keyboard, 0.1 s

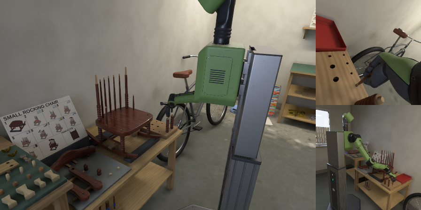R 103 750 1547, -1 100 7, -5 -7 100, 3, tips 15 36 124, 24 53 126, 6 54 125, -10 40 61. Base. Camera 838, 1 39 92, 100 -3 0

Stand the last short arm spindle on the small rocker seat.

> a4 r14 s1 e2 x3
